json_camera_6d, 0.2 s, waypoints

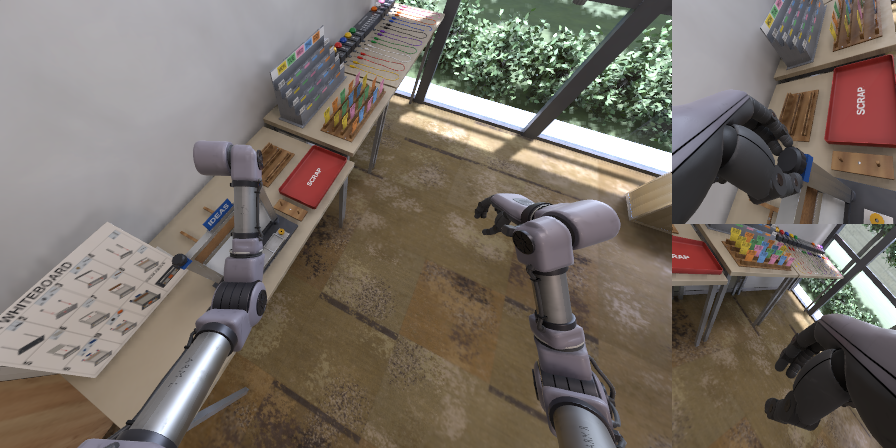R 399 -3 605, 0 45 89, 0 -89 45, 33, tips 15 23 124, 23 70 125, 5 71 125, -11 40 66, -27 37 59. L -265 -148 710, 1 46 89, 18 88 -45, 30, tips 14 -24 124, 23 -70 125, 5 -69 125, -11 -40 63, -27 -37 58. Base. Head 0 63. Camera 885, 0 -45 -89
{"right": {"position": [0.399, -0.003, 0.605], "rotation": [-1.000, 0.001, -0.001, -0.001, -0.891, 0.453], "gripper": 0.033, "thumb": [0.015, 0.023, 0.124], "index": [0.023, 0.070, 0.125], "middle": [0.005, 0.071, 0.125], "ring": [-0.011, 0.040, 0.066], "little": [-0.027, 0.037, 0.059]}, "left": {"position": [-0.265, -0.148, 0.710], "rotation": [0.984, -0.161, 0.072, 0.176, 0.875, -0.450], "gripper": 0.030, "thumb": [0.014, -0.024, 0.124], "index": [0.023, -0.070, 0.125], "middle": [0.005, -0.069, 0.125], "ring": [-0.011, -0.040, 0.063], "little": [-0.027, -0.037, 0.058]}, "base": [0.000, 0.000, 0.000], "head": [0.000, 1.100]}

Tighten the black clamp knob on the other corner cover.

{"right": {"position": [0.400, -0.003, 0.605], "rotation": [-1.000, 0.001, -0.001, -0.002, -0.892, 0.453], "gripper": 0.033, "thumb": [0.015, 0.022, 0.124], "index": [0.023, 0.071, 0.125], "middle": [0.005, 0.071, 0.125], "ring": [-0.011, 0.040, 0.066], "little": [-0.027, 0.038, 0.059]}, "left": {"position": [-0.264, -0.149, 0.711], "rotation": [0.803, -0.532, 0.270, 0.597, 0.715, -0.365], "gripper": 0.029, "thumb": [0.015, -0.025, 0.124], "index": [0.023, -0.071, 0.125], "middle": [0.005, -0.070, 0.125], "ring": [-0.012, -0.040, 0.066], "little": [-0.027, -0.037, 0.060]}, "base": [0.000, 0.000, 0.000], "head": [-0.001, 1.100]}
